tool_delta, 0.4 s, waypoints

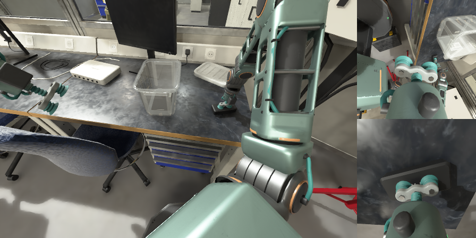R 253 506 517, -1 100 6, 99 0 16, 0. L -286 211 239, 47 85 22, 24 -36 90, 40. Camera 543, 0 76 64, 100 0 0

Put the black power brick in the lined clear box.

R537426383502499460500 L499499499500500500500
